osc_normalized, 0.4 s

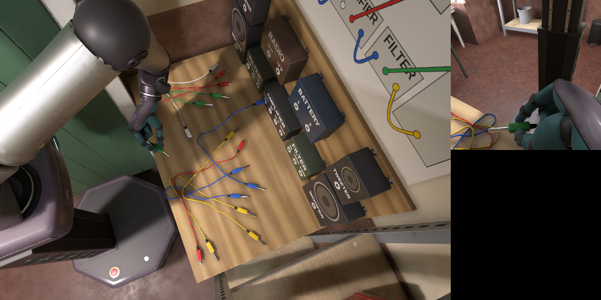R 349 73 112, 13 -63 -77, -98 -19 -1, 0, tips 15 36 124, 23 57 125, 6 45 63, -10 43 56, -22 42 51. Base. Camera 404 -233 892, 15 27 -95, 92 -38 4

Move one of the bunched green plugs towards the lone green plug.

[0.047, -0.132, -0.407, -0.002, 0.000, -0.059, 1.00, 0.010, 0.003, -0.002, 0.005, -0.013, -0.004, 0.000, 0.000, 0.000, 0.000, 0.000, 0.000, 0.000, 0.000, 0.000, 0.000, 0.000, 0.000]
